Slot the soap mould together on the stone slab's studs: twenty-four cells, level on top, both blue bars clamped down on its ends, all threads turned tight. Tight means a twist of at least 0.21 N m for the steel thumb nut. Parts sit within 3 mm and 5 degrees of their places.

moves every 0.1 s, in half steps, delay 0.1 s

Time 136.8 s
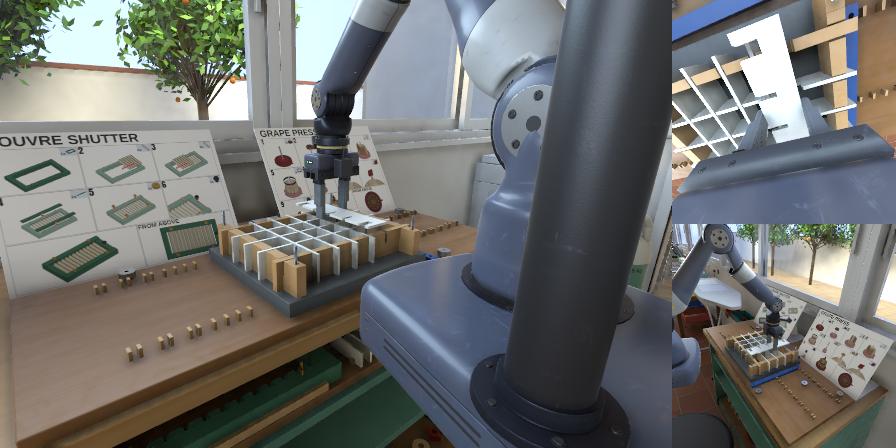C518 R499553442500600500576500565049e527431392

hold
R503510499
R503518499
R501518498
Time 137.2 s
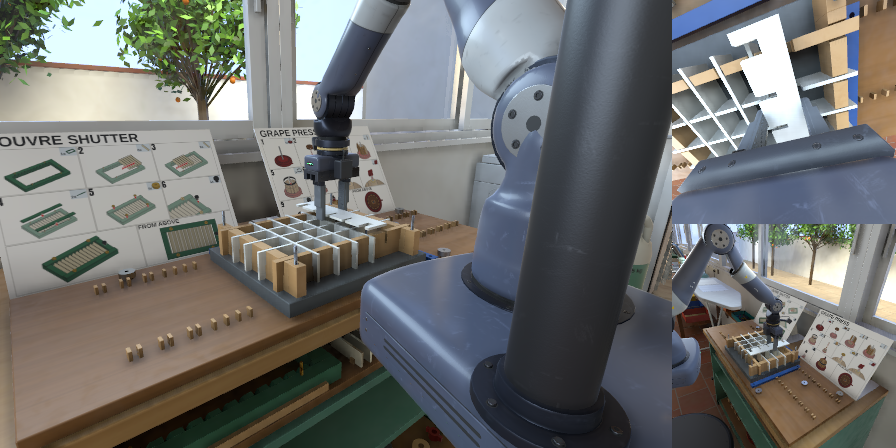C518 R499555442500600500576500565049e527432393

R501512498
R501506498
hold
hold
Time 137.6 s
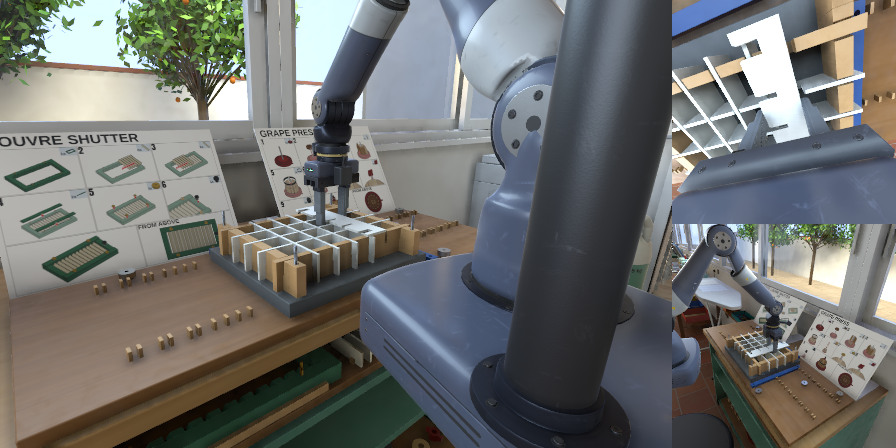C518 R499557442500600501576500565049e526433394

R503500499500500500510
hold
hold
hold
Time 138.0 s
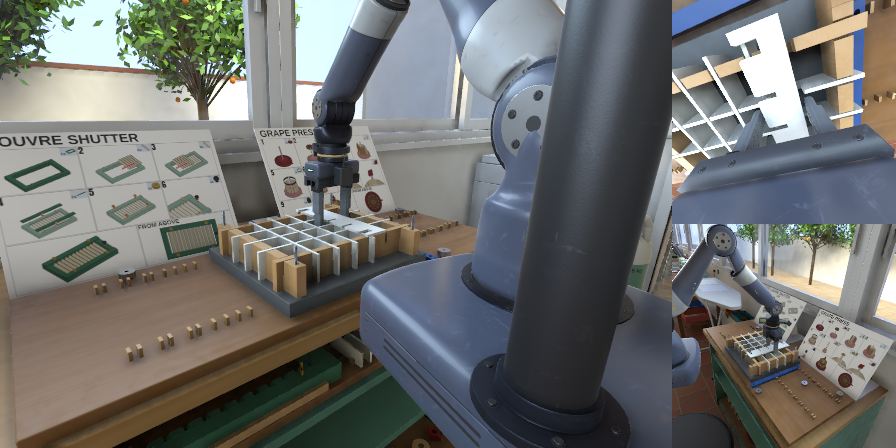C518 R499557442500600501576500565059e526433394

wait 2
R501484498
R501460498
R502450501496500504500
R505456503489500513500
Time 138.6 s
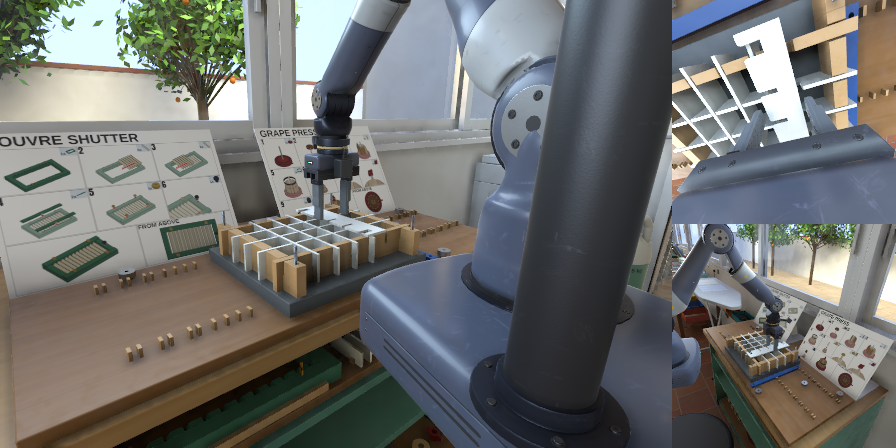C518 R499550442498600499576502565059e529430391

R509474504485500517500
R510488507480500522500
R510498507479500523477
R510502507479500525500
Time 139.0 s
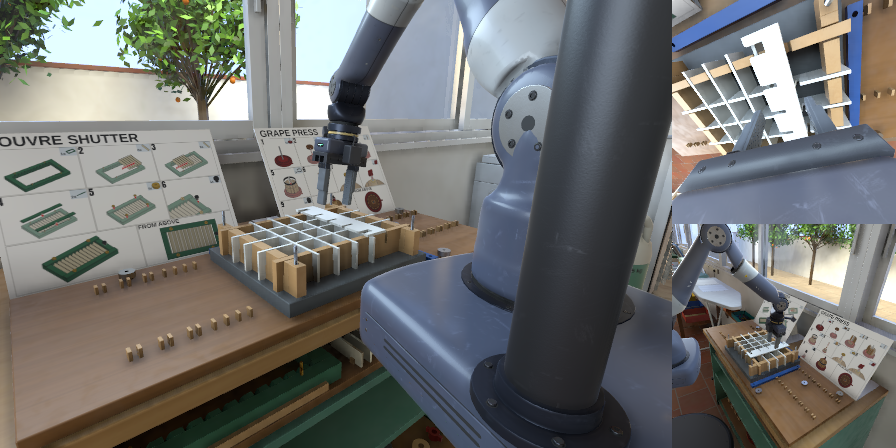C518 R501547444486598488575519564059e533430393

R511502505479500525500
R510500507480500526500
R510498507481500524500
R511500505479500523500
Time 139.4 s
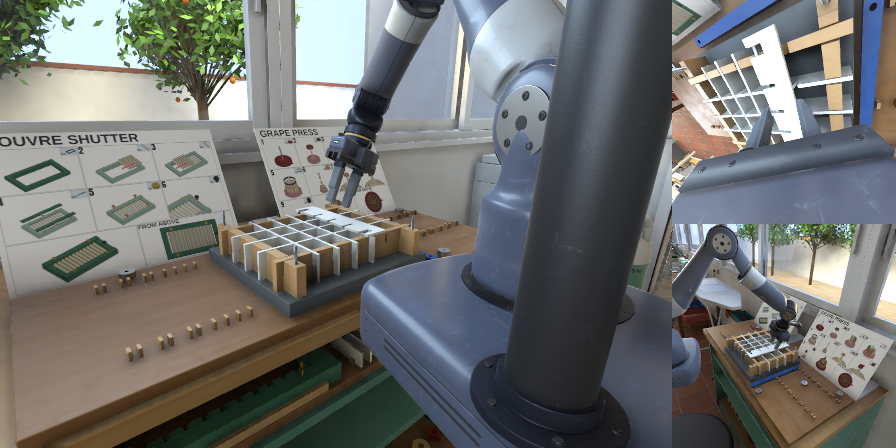C518 R503547445466590472568544559036e539436403

R511498505479500525500
R512498508479500525500
R512498508479500523500
R510498507479500523500
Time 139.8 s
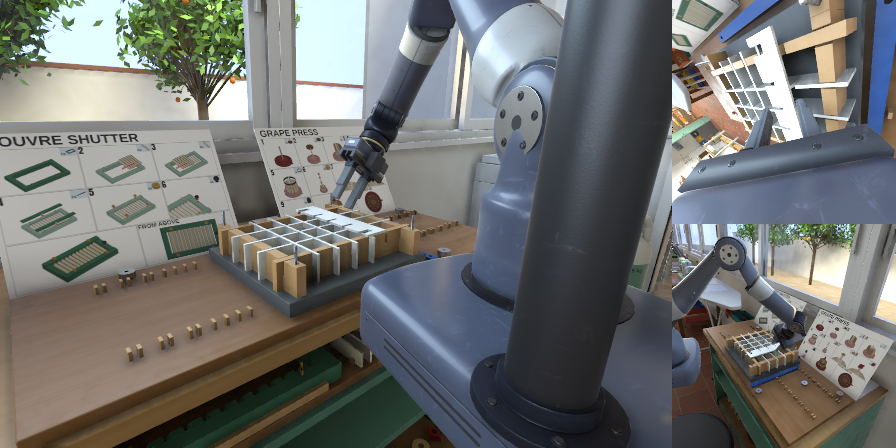C518 R505547447451576458557565550036e544443411

R509498504480500522500
R509498504485500517500
R505498503493500510500
hold
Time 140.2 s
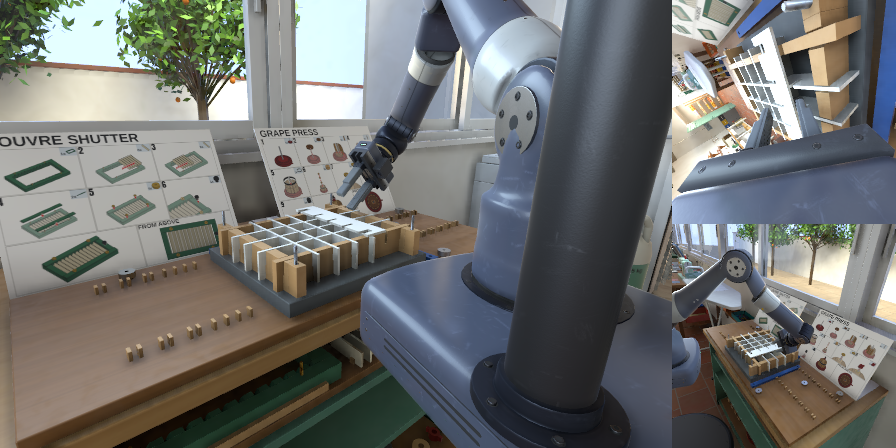C518 R507546449442565451548576543036e548450416

R501498498499500502500
hold
hold
R488510487
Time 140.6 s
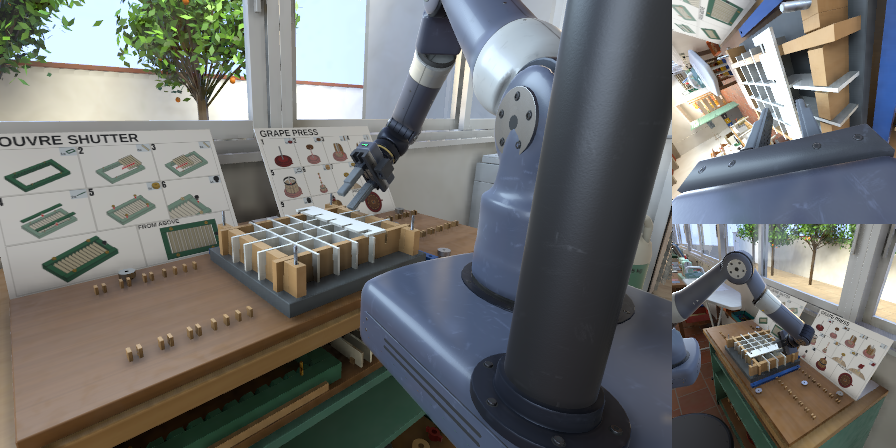C518 R507546449441564450548577542036e548450417

R479522479
R478524478502500501500
R478522480502498501500
R482518482
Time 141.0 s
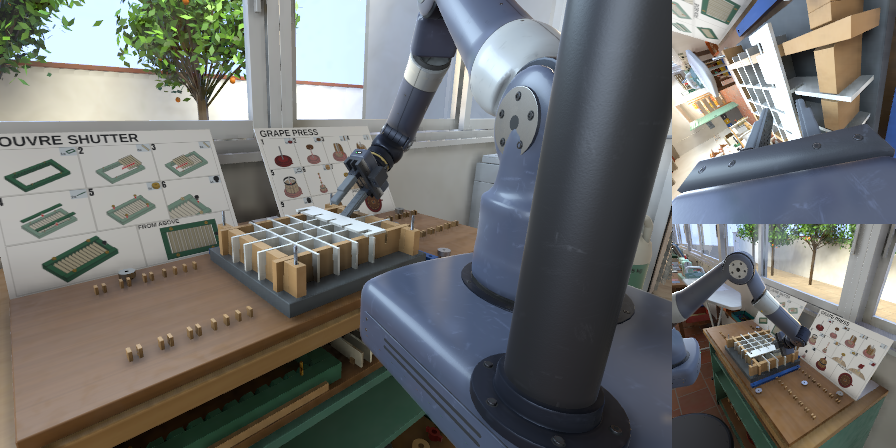C518 R502551445441564450547577543036e545451417

R486516484
R487514487
R487514487
R492506489
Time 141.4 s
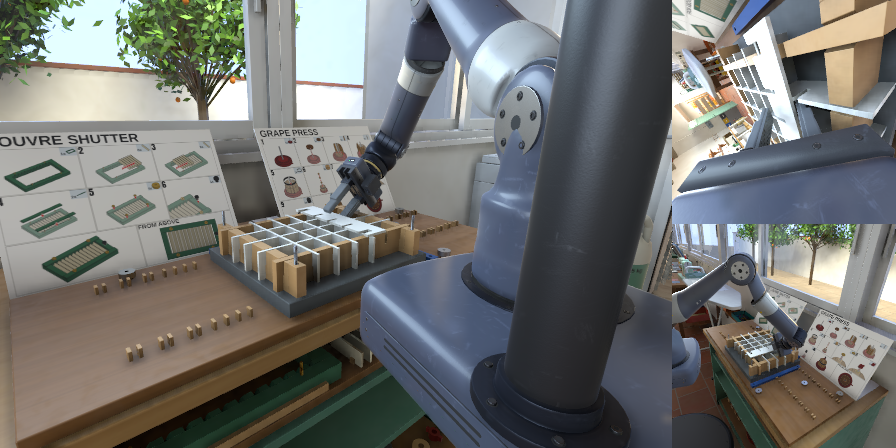C518 R499555442442564450547577543036e542453417

R498496495
R499486497
R499480497
R497478496
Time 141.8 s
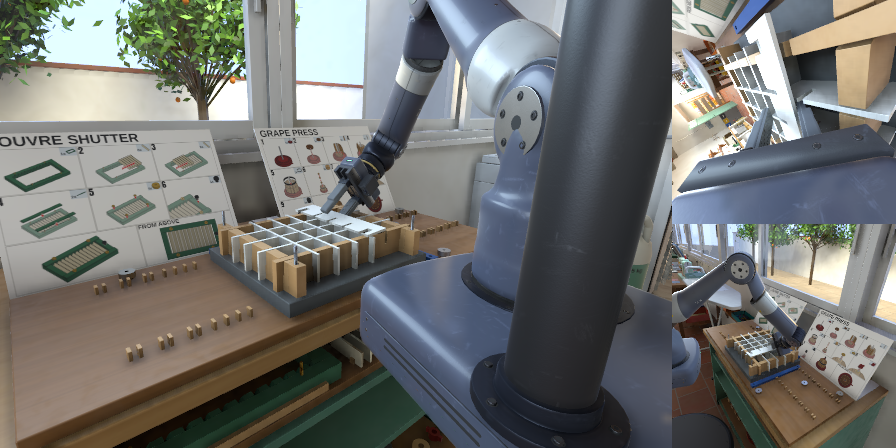C518 R498554441441564450547577543036e542452417

R496480494
R496484494
R497490496
hold
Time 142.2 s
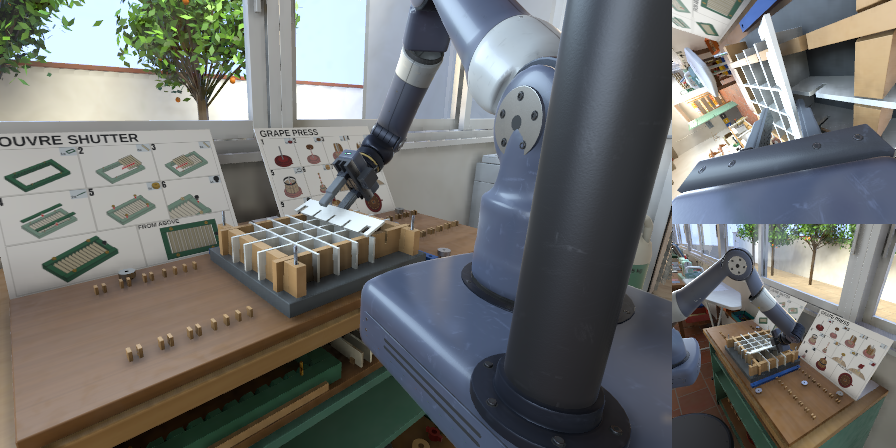C518 R497550440442564450547577543036e542449415

R501496498
R503498499500500500464
hold
hold
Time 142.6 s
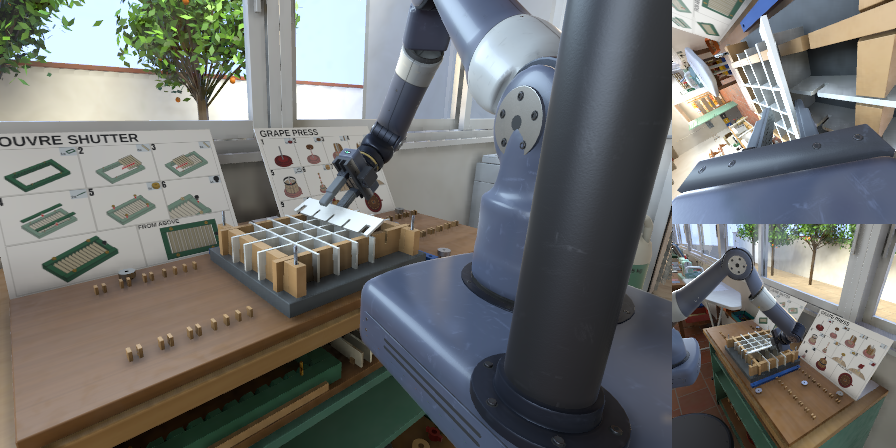C518 R497550441442564450547577543027e542448414

hold
hold
hold
hold
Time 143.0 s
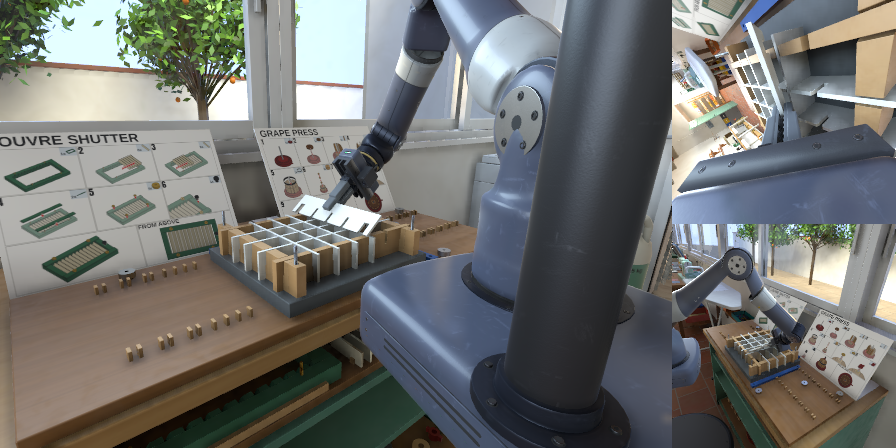C518 R497550441441564450547577543004e542449414

R501498498
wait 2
R503480499
R504464500503500499500
R508466502508500493500
R510482503512500484500
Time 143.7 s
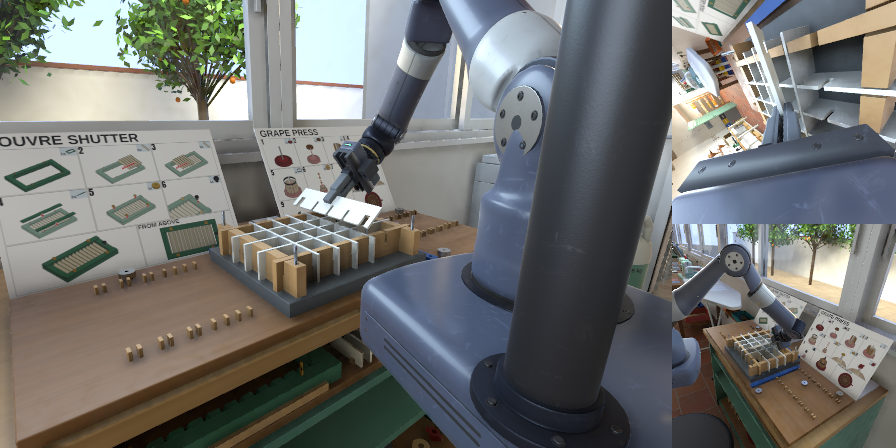C518 R498545441442565451548576544004e542446413

R509494504517500479500
R510500503521500477500
R512502504521502477500
R512502504521502477500
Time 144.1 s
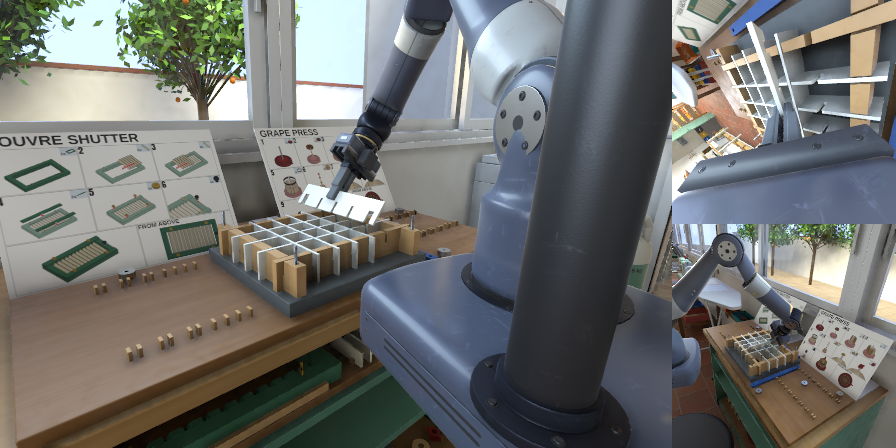C518 R500544442454579461559561553004e541439406

R512502504521500477500
R513502504521500475500
R513500504521500477500
R512500504521500477500
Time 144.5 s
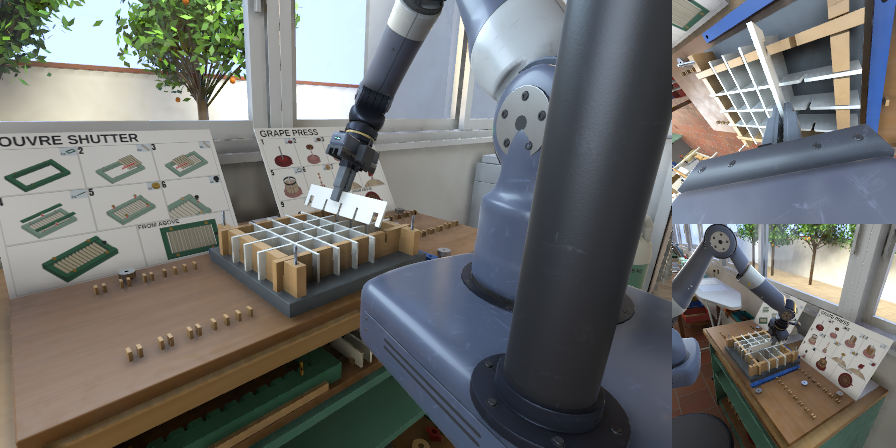C518 R502545443471593476570538561004e538432398

R512500504519500476500
R513500506520500474500
R513500504521502475500
R512498504520502478500
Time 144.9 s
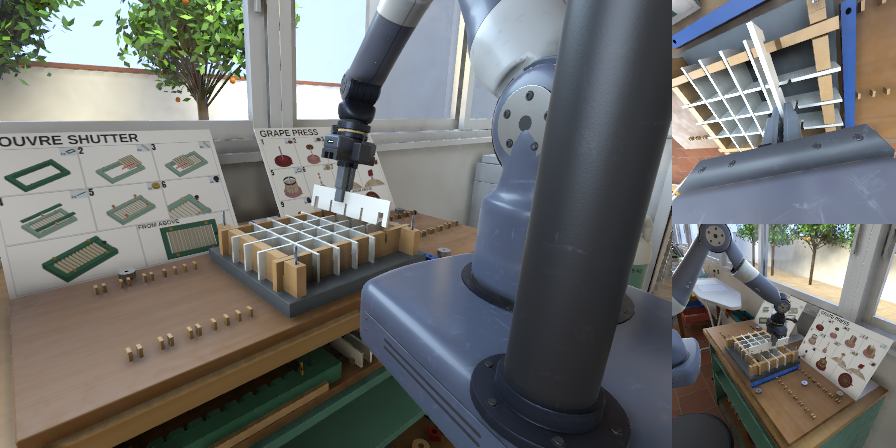C518 R505545444489599491575514564004e535429393

R510498503516500481500
R507498504512500486500
R504498502506500492500
R503498499
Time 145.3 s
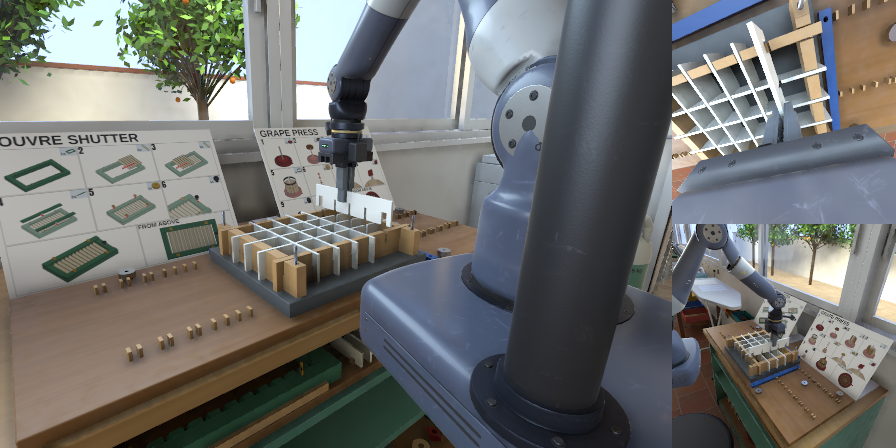C518 R506545445499600500576501565004e533428390

hold
hold
R501516498
R501534498502500501500
R501538498
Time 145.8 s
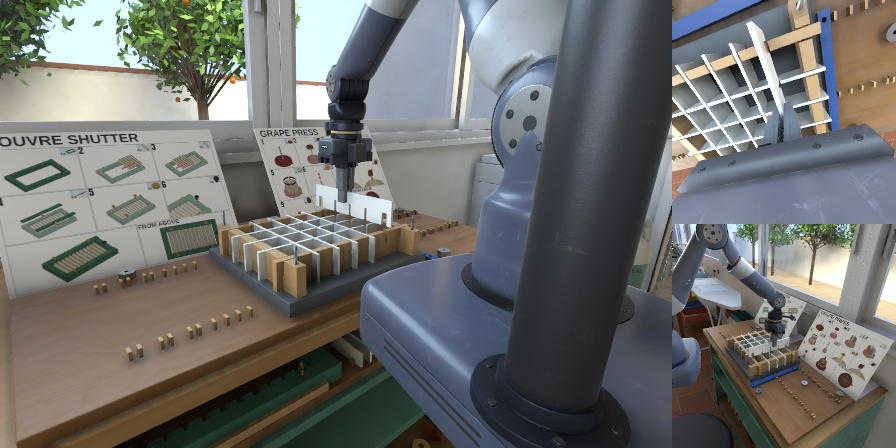C518 R506547445500600500576500565004e532428391

R501532498501500503500
R500526500
R503524499
R503524499
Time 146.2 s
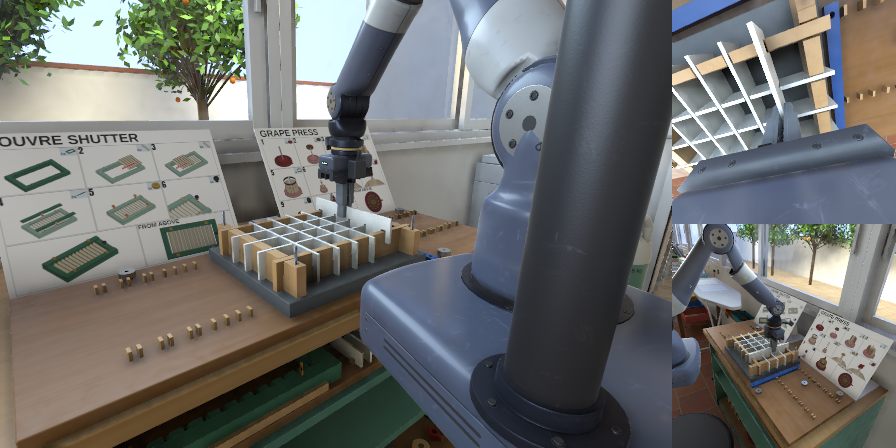C518 R506555445499600501576501565004e530432395

R501528498
R501524498
R501516498
hold
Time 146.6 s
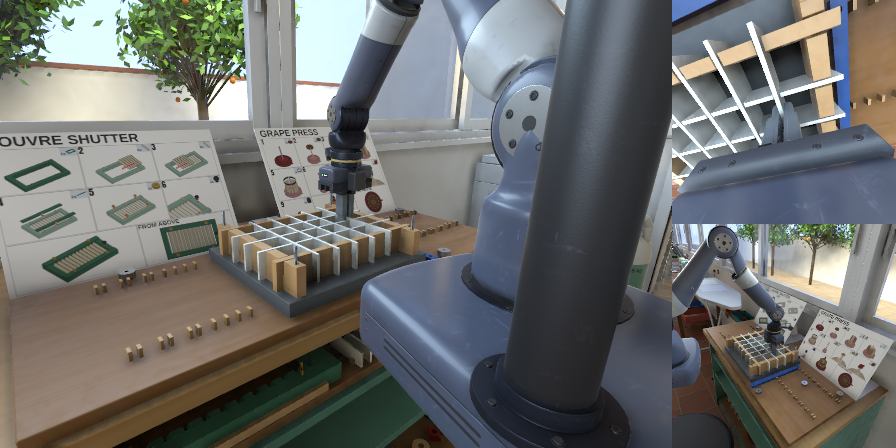C518 R506560445499600501576501565004e529434397

hold
R501498498
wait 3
R501498498500500500510
hold
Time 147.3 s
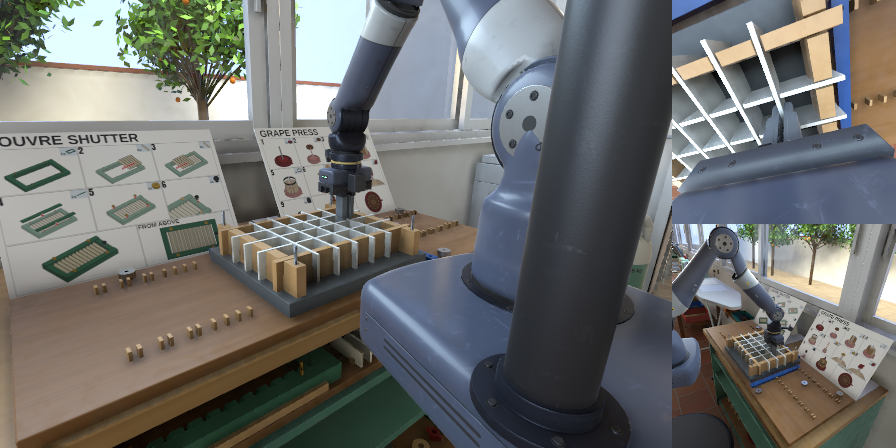C518 R506560445499600501576500565004e529435397

hold
hold
R502500501
hold
R503494499
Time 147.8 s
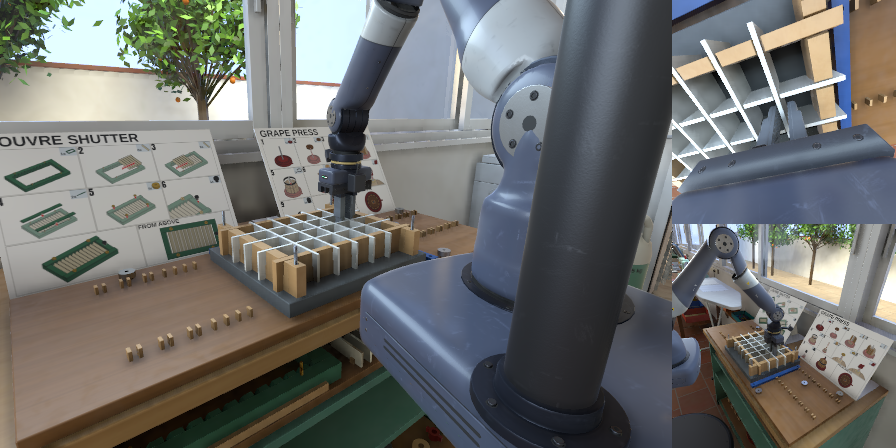C518 R506561445499600501576500565014e529435398

R501484498
R501470498
R501454498
R513448509
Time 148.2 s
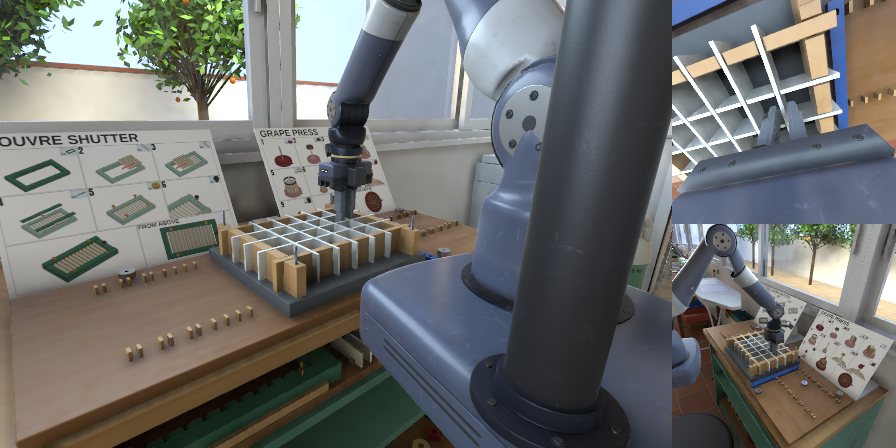C518 R506556445499600501576500565014e530433396

R541460534
R564478554
R574492562498500499500
R568502556499500497509
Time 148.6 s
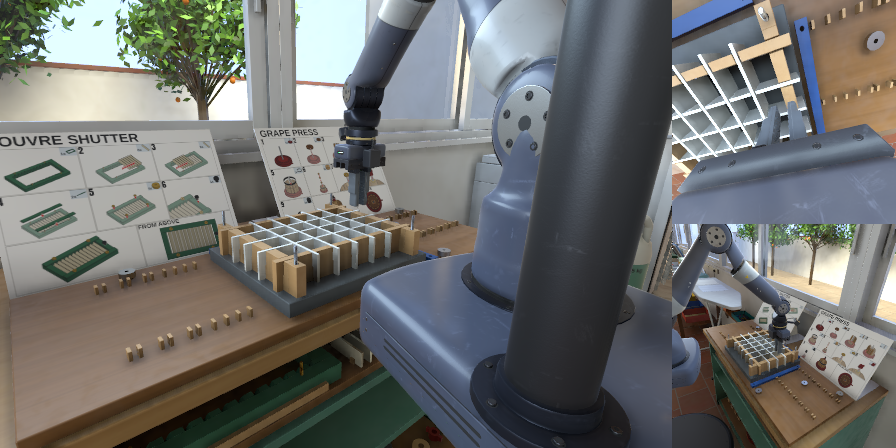C518 R518549455499600500576501565014e538431397

R549514540
R528516521
R512510508
hold
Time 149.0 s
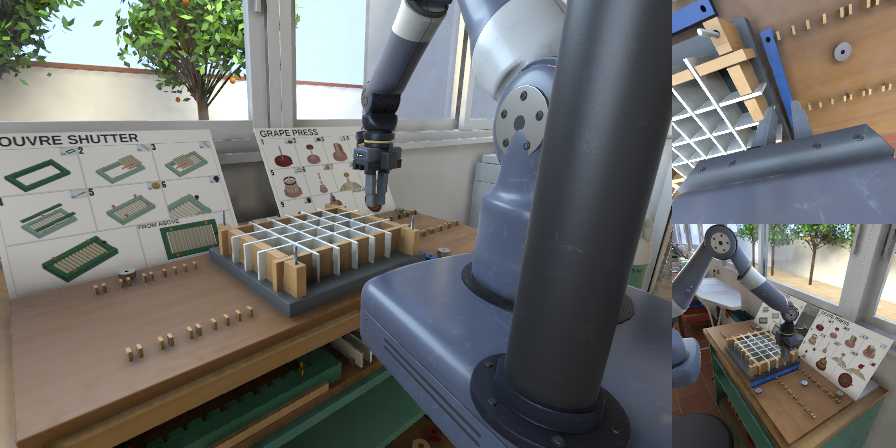C518 R525551461500600500576500565023e540434401

hold
hold
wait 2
R504516500
R512538504
